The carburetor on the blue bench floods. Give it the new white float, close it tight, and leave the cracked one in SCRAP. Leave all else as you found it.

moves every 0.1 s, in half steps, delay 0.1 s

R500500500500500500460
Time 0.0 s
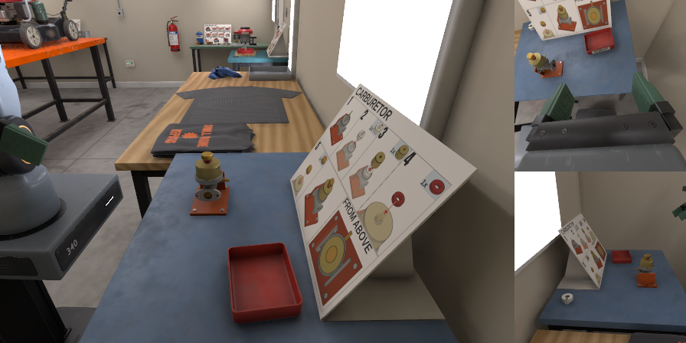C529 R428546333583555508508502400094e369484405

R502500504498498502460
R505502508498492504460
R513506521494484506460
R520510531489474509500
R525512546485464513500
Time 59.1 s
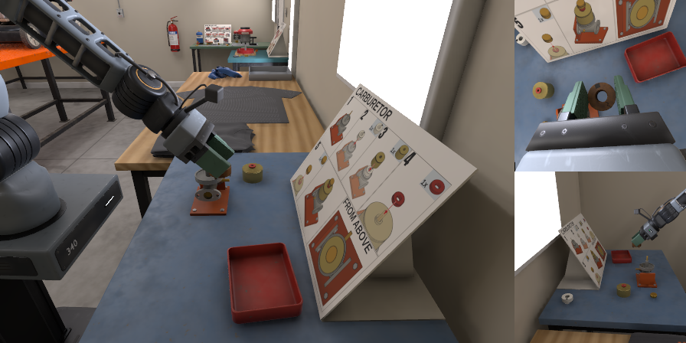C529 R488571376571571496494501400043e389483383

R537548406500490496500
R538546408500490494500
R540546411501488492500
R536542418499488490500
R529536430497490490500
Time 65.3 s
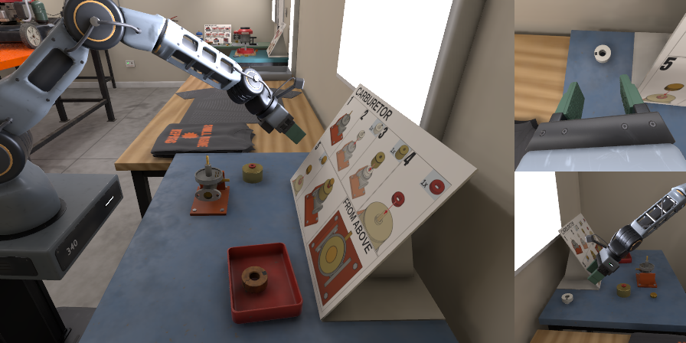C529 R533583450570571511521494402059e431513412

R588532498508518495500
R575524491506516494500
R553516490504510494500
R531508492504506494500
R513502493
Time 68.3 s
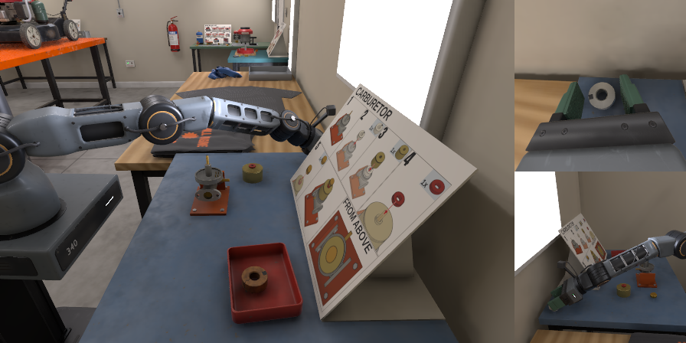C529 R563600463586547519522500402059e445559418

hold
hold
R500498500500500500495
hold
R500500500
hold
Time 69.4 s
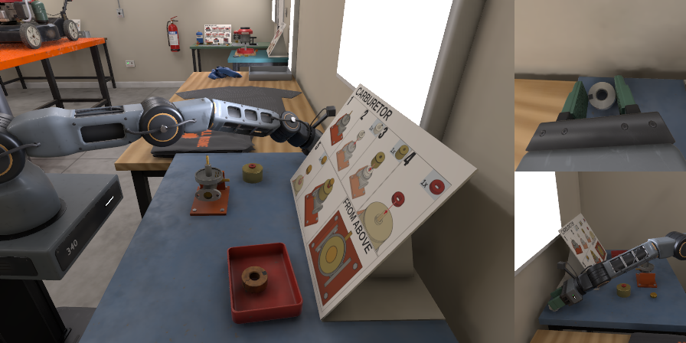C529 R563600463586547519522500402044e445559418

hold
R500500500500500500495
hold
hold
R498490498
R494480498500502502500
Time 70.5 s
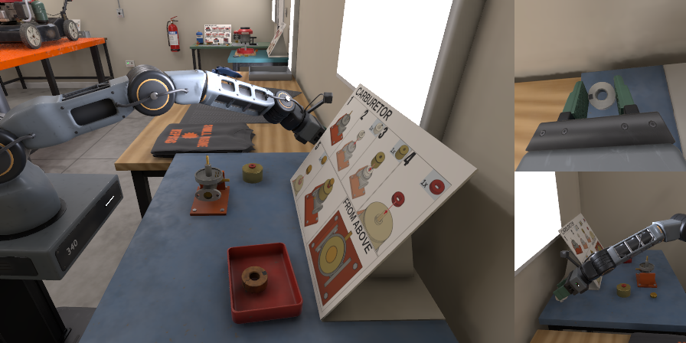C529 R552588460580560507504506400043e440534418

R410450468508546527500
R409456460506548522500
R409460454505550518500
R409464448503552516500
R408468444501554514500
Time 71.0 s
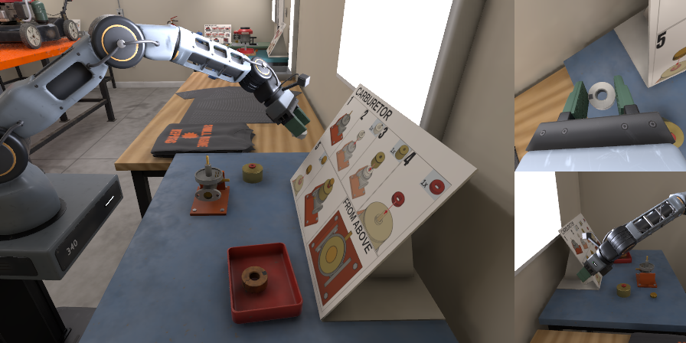C529 R529576449565573480461509408043e427513417

R410470438499556510500
R410474434497558508500
R413476430494558506500
R413478428490558503500
R413480428488558501500
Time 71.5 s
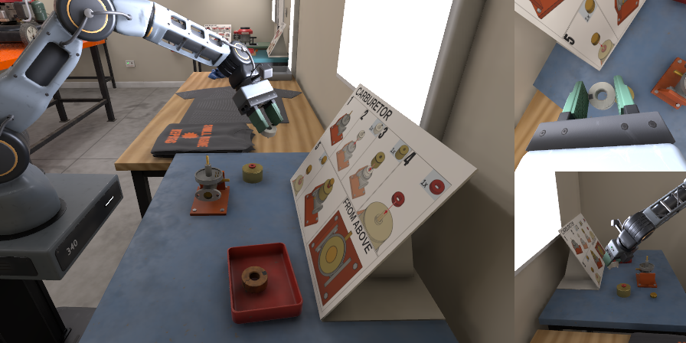C529 R505569431543575449421504439043e418501413

R411482428484558499500
R411484426480558497500
R411486428476558496500
R415496430472556496500
R422506435468550498500
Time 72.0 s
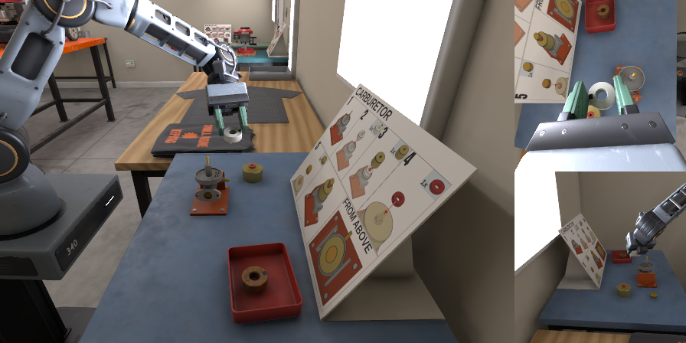C529 R482565412512562422401500485043e412496410

R437518448472540500500
R454530463478530500500
R475536478486518501500
R491534491
R496524498498502502500
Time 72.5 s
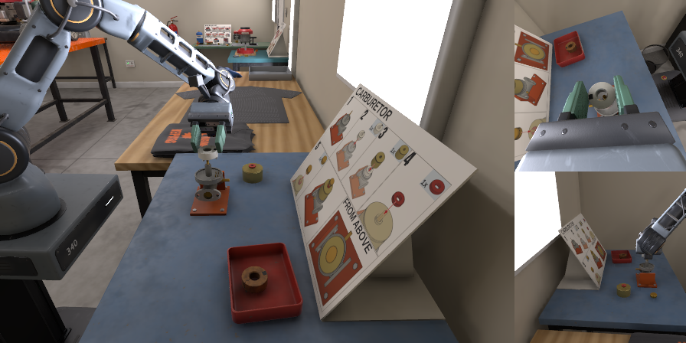C529 R472572403494547412400500507043e416499411

R500514500
R502508500
hold
hold
hold
R500500500
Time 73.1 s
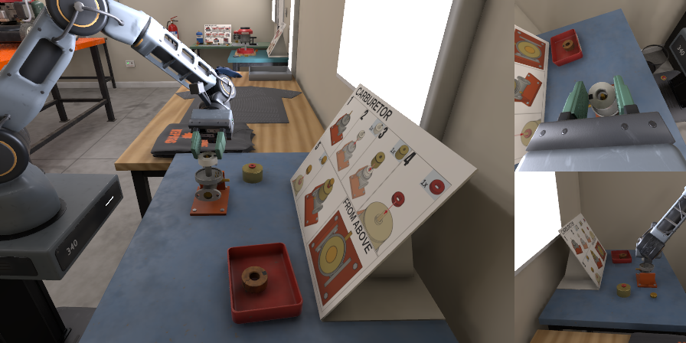C529 R472574403493547412400500508043e417500411

R498504502
R498508502
R500510502
R500510500
R500510500
R500512500
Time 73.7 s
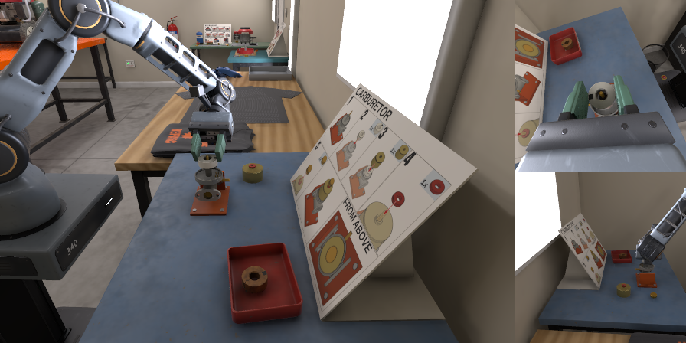C529 R472576404493547412400500508043e418501412

R500512500
R500510500
R500510500
R500510500
R500512500
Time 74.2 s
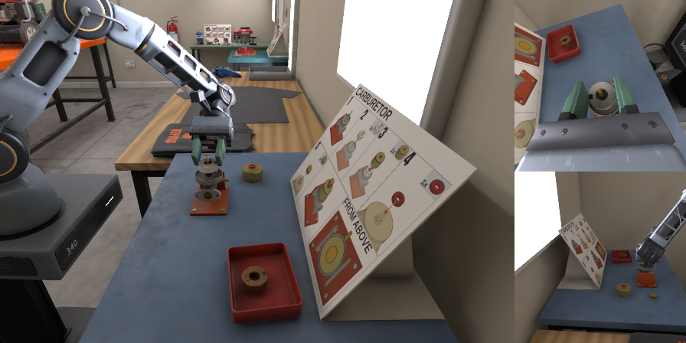C529 R472579404493547412400500508043e419502413

R500512500
R500512500
R500510500
R500500500
hold
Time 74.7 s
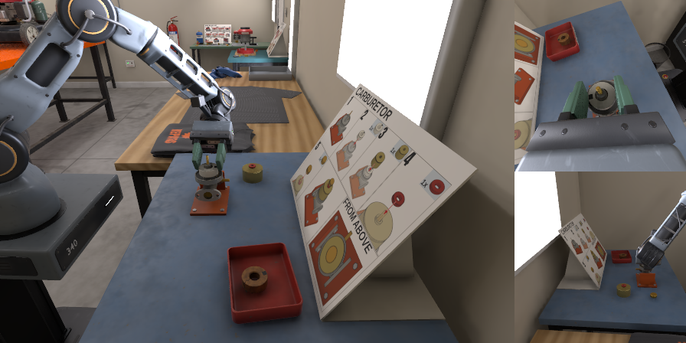C529 R472581404493546412400500508043e420503413

hold
hold
hold
hold
R500500500500500500515
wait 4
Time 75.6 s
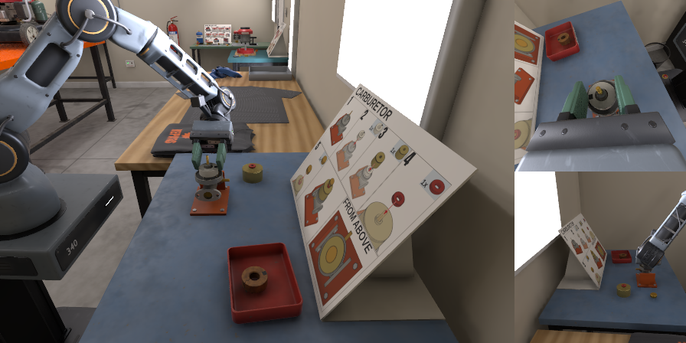C529 R472581404493547412400500508054e420503413

hold
hold
R500494498
R500484498500500500522
R502472500500496498500
R504458502502488496500
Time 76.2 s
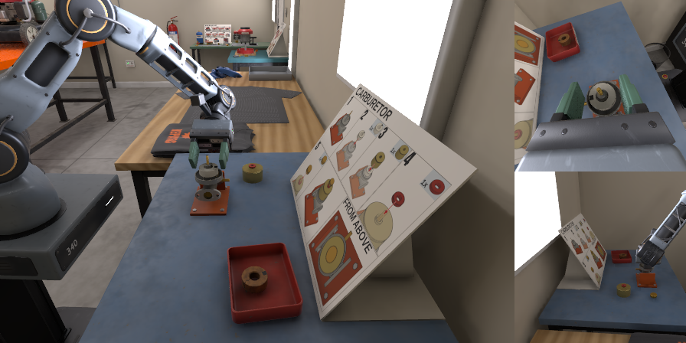C529 R472579404493547412400500507058e419502412

R511454509504476494500
R519462515507462492500
R532478526507452490500
R540494535507444492500
R547508541506440494500
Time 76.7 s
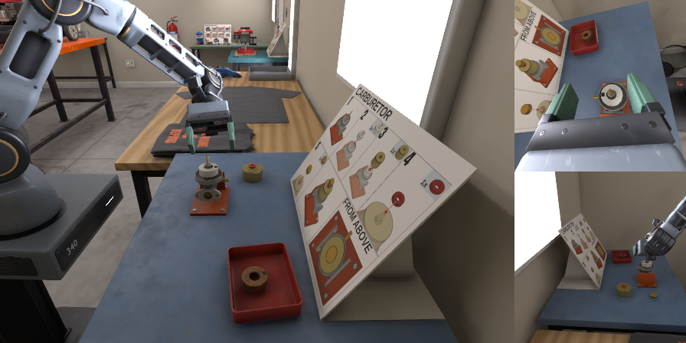C529 R477570408523551417403506477080e409494410

R549514545504440498500
R549514547504442500500
R547514549504442500500
R545514549504444502500
R545514549504446504500
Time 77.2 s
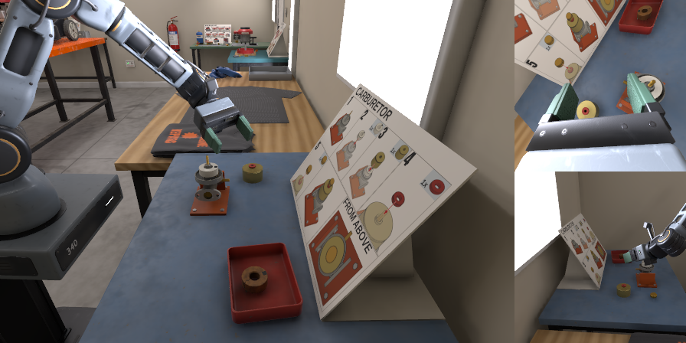C529 R490574420562553443428509431080e406493409

R543518545502448504500
R539520543500448506500
R532528536499448510500
R522538528497450514500
R513546517495456516500
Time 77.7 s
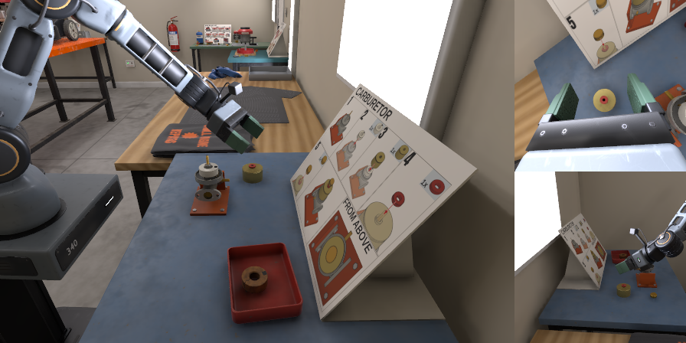C529 R500579432577559477467506406080e409493408

R505546508495462516500
R502538504497472512500
R498526502499482508500
R498514500500490506500
hold
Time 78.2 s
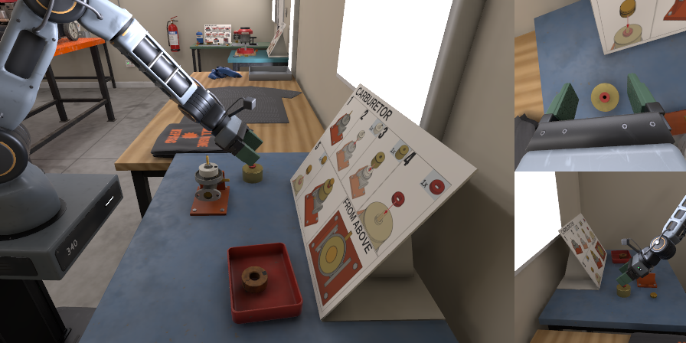C529 R500589434574567495493500400080e412495406

hold
R500502500500500500494
R500508500
R500516500
R500528500
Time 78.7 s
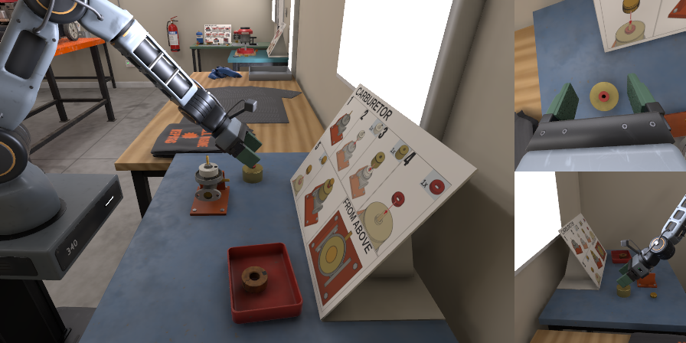C529 R500590433574567496494500400074e413495407

R500538500
R500540498
R500536498
R500524500
R500512500
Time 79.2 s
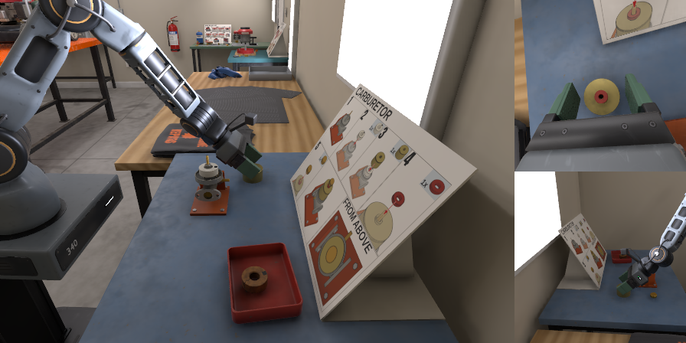C529 R500599433574567496494500400074e418500409

hold
hold
R500502500
R500502500500500500495
R500500500
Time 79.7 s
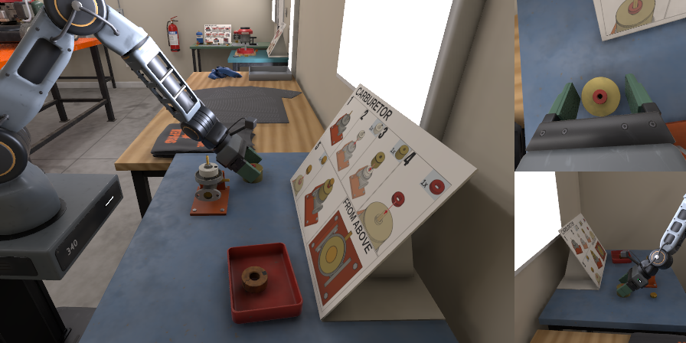C529 R500601433574567496494500400074e418500409

hold
hold
hold
R500500500500500500495
hold
R500500500500500500495
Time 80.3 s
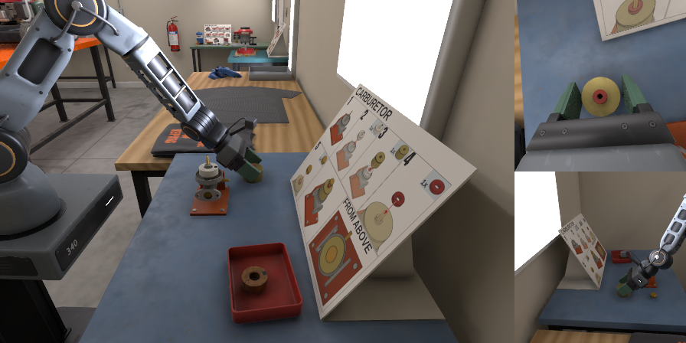C529 R500600433574567496494500400064e418500409

hold
R500500500500500500495
hold
R500500500500500500495
hold
R500500500500500500495
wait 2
R500494500
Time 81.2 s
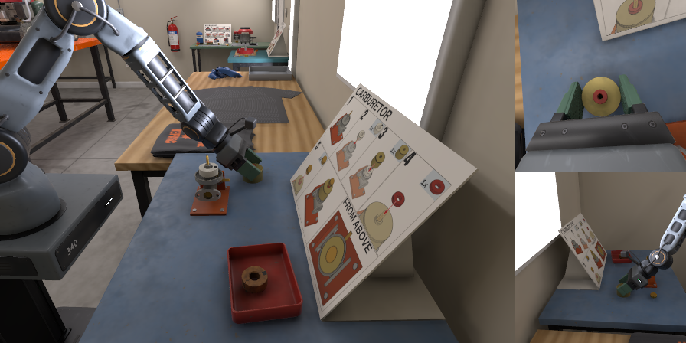C529 R500600433574567496494500400056e418500409

R500484500500500500504
R500472500
R500462500500502500500
R500452498
R498448498500504498500
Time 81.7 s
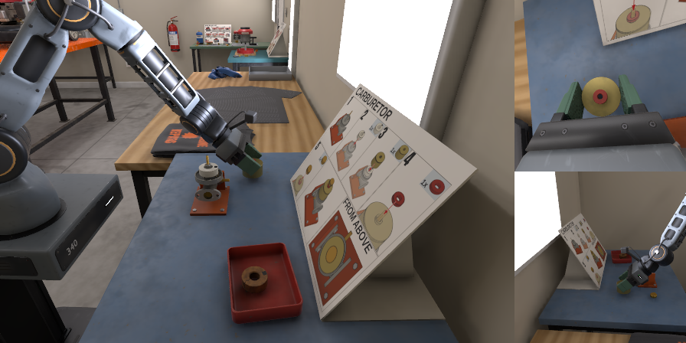C529 R500594433574567495493500400056e414496407

R493446491500506500500
R483446483500506500500
R470442468500506500500
R459442453500508500500
R450440444500510500500
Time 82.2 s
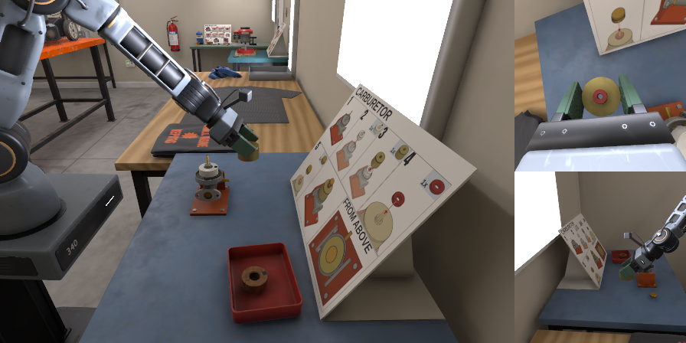C529 R496579428574567492489500401056e402488400

R444442438500510500500
R442444438500510500500
R444450438498510500500
R450466444498508502500
R459484451500506500500
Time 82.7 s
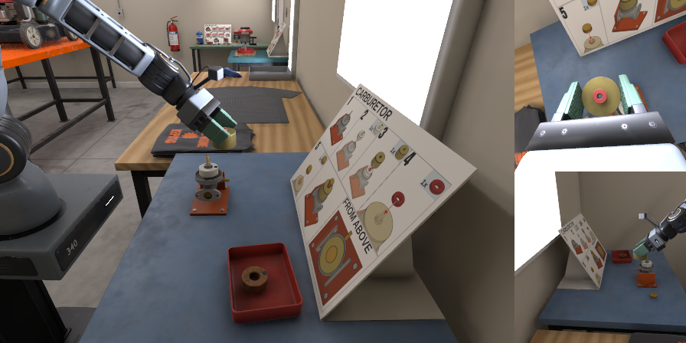C529 R481565413573567485480500402056e381482388

R471508462500504500500
R480526473
R489536485
R497538492
R498538496
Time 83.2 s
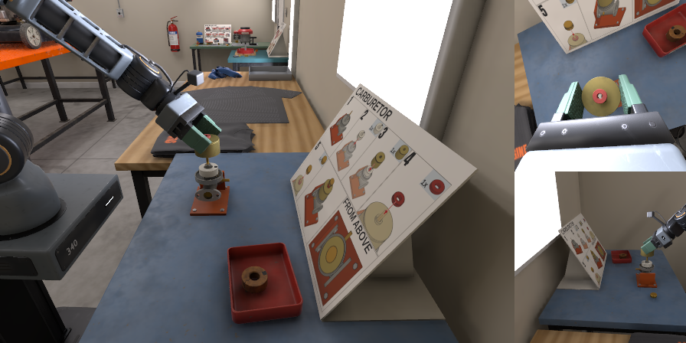C529 R475569405573567484478500402056e380482387

R500530500
R500522500
R500514500
hold
hold
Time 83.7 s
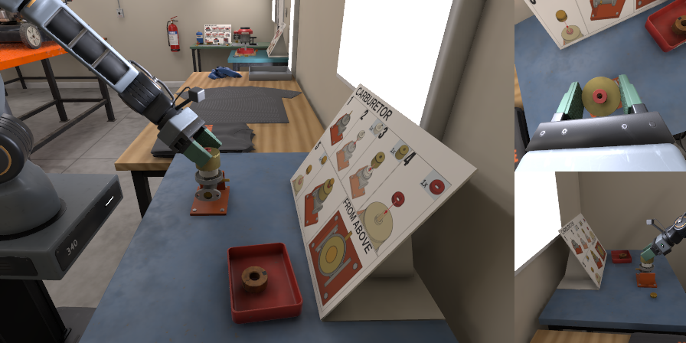C529 R475576405573567484478500402056e384482389

hold
R500500500
R500502500
R498506500
R498508500
R500508500
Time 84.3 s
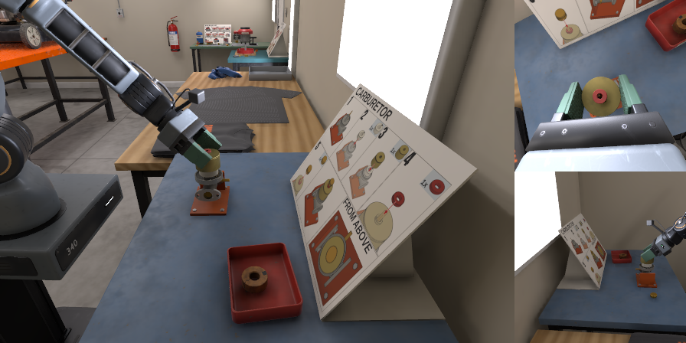C529 R475577405573567484478500402056e385482389

R502510500
R500510500
R500510500
R500510500
R500510500
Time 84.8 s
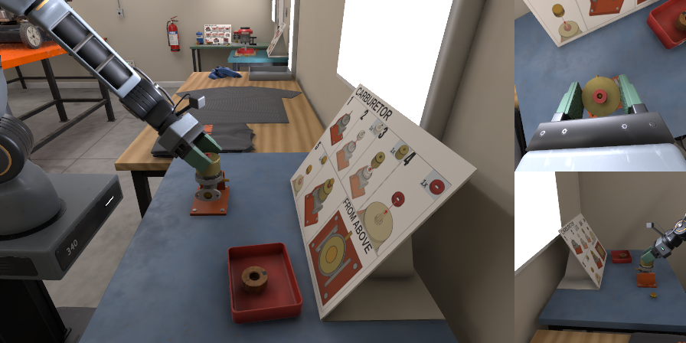C529 R475579405573567484478500402056e387483390

R500510498
R500510500
R500510500
R500510500
R500508500
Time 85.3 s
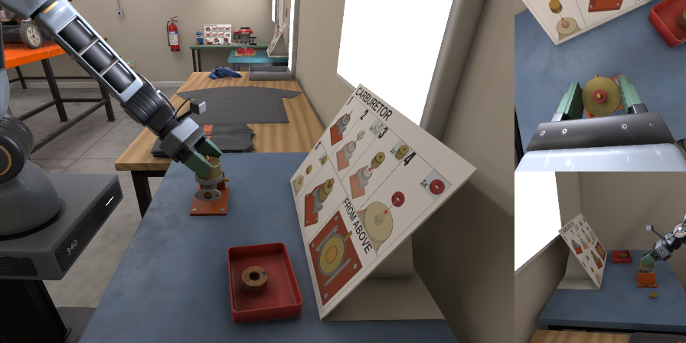C529 R475582405573567484478500402056e389483391

hold
R500500500
hold
hold
hold
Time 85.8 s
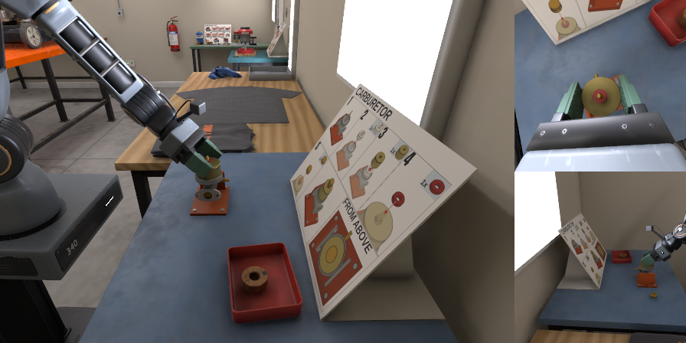C529 R475582405573567484478500402056e389483391

hold
hold
R500500498500500500518
hold
hold
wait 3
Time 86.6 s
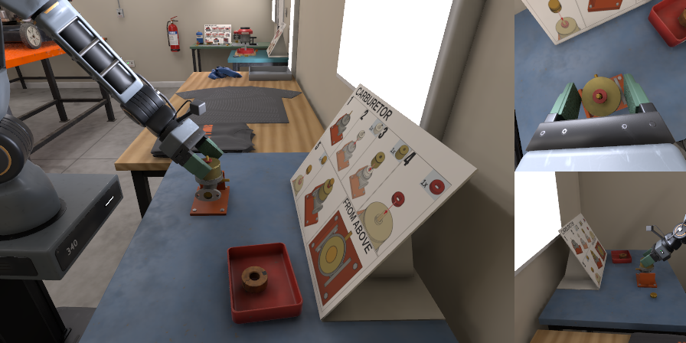C529 R475582405573567484478500402074e389483391

R500496500
R500486500
R500468500
R498448500498502500500
R498436504496502502495
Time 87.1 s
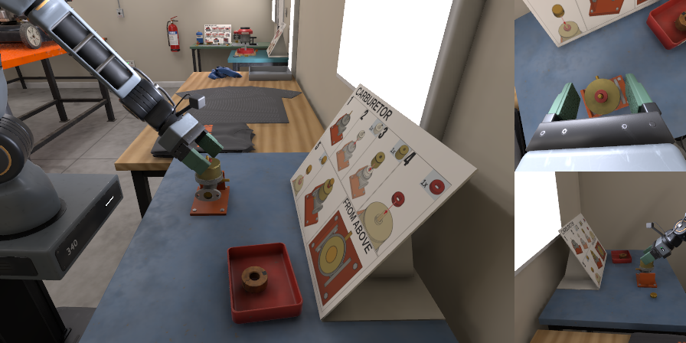C529 R475576405573567483478499403074e384482389

R499436512496500504500
R498456524493496512500
R495488542490490523495
R492520560488484533495
R489544573489480541495
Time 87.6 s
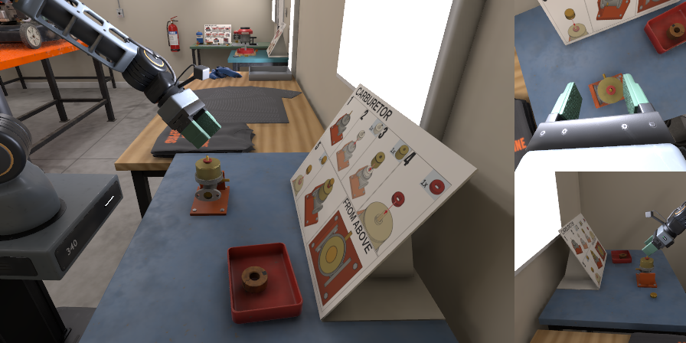C529 R474568413563576482485489402064e381482389

R487556579491478545495
R484560581495476548495
R485562577501476550495
R485566567507478551495
R488568551511480549495
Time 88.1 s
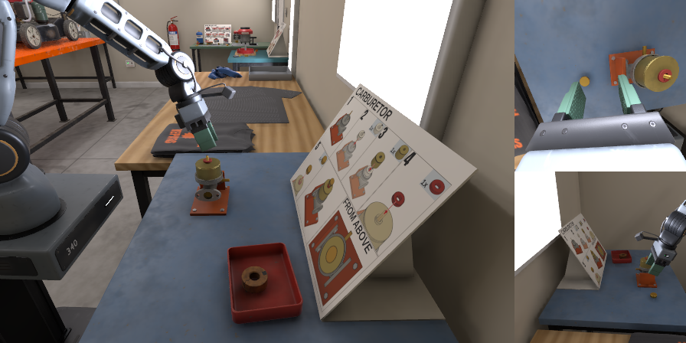C529 R470584433528595489511485402053e398487401

R490568533515484545495
R493556518514490535496
R496540506510496523500
R498522500507498513500
hold
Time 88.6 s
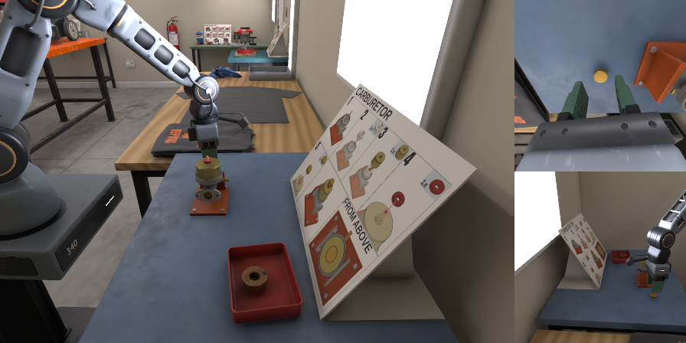C529 R468596438501600500522500402045e410493405

hold
hold
R500506500500500500493
R500514500
R500524500
R500530498
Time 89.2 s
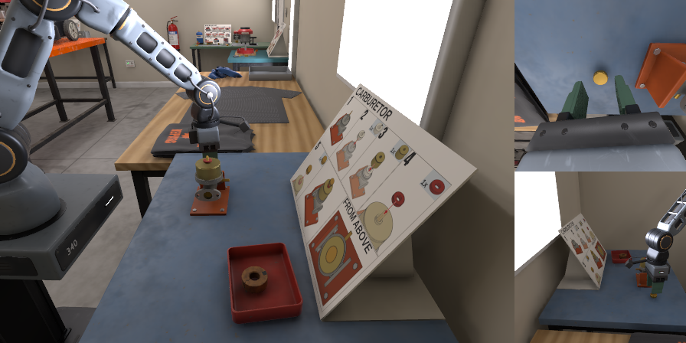C529 R468598438500600500522500402038e411494406

R500530498
R500526500
R500520500
R500512500
hold
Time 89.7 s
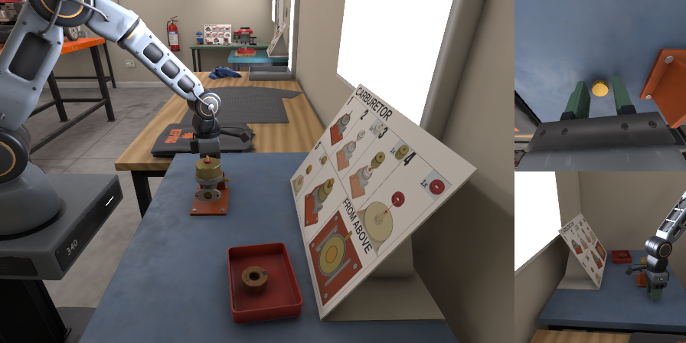C529 R468605438500600500522500402038e414497408

hold
R500500500500500500462
hold
hold
hold
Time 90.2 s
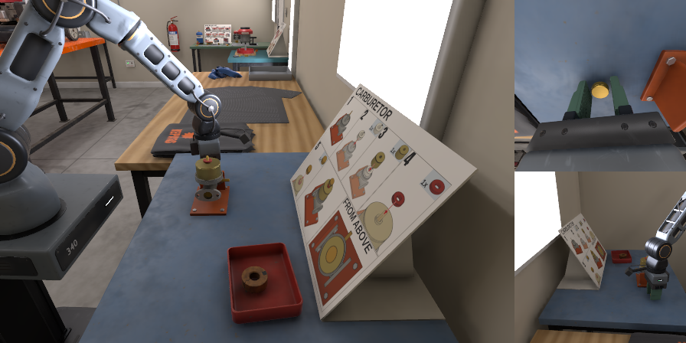C529 R468605438501600500522500402026e414497408

hold
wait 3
R500488500
R500476498
R500452496500504500500
R501432492500508502500
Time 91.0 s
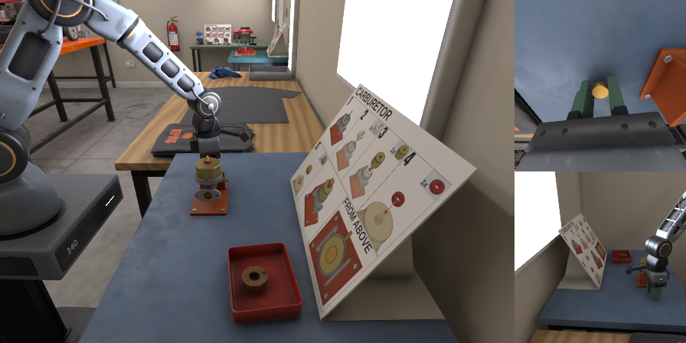C529 R468602438500600500522500402025e412495406

R502418478500512502500
R505414458500514500500
R508418436500516500500
R509426420498518500500
R510430412498518502500
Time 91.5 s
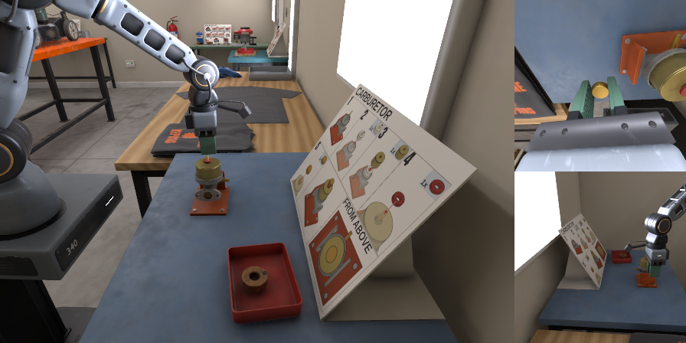C529 R469581428500600501510501400025e401487396

R510436412498518500500
R509454420500516500500
R509476434500516500500
R507500456498512500500
R504518476498508500500
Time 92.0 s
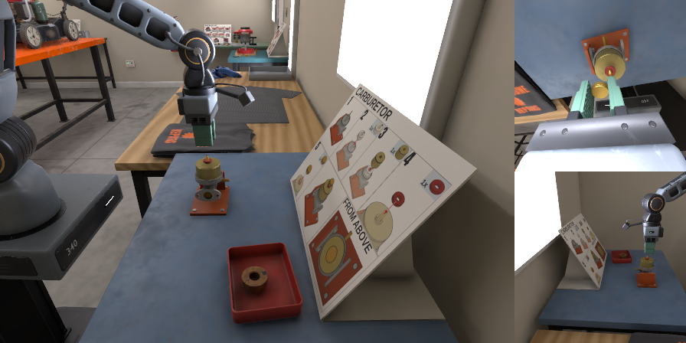C529 R472569408500600501494501400025e396485390

R501522490
R500514496
R500506500
hold
hold
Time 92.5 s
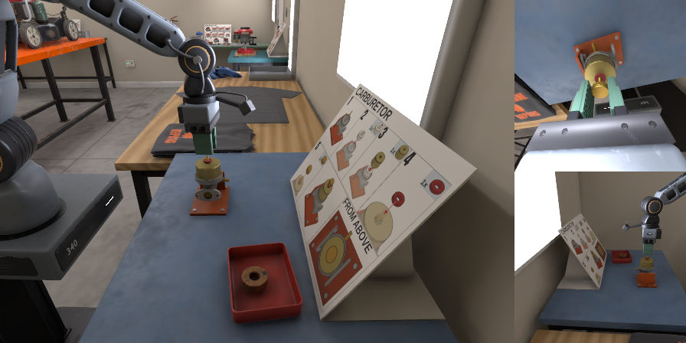C529 R472573406500600500492500400025e397485390

hold
R500500500
R500502500
R502506500
R500510500
R500510500
R500510500
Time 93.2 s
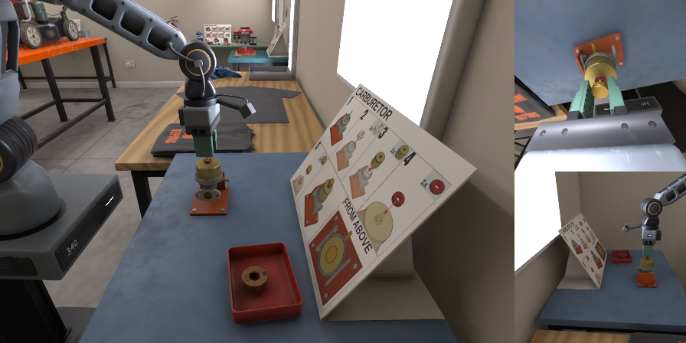C529 R472574406500600500492500400025e398485390

R502510500
R500512500
hold
R500506500
R500500500
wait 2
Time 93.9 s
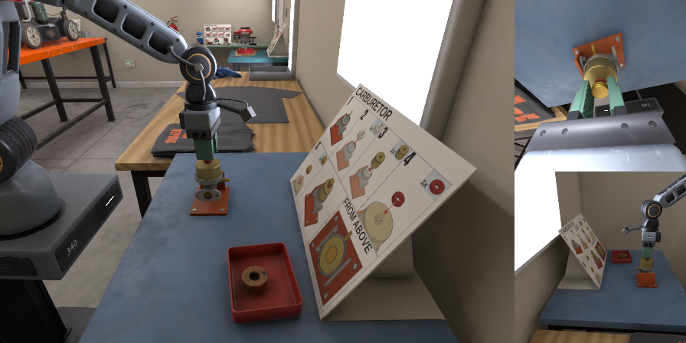C529 R472576406500600500492500400025e399486390

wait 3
R500502500
R500504500500508500500
R500504500502546500500
R500504500502586500500
R500504500502608500500
R498504500502612500500
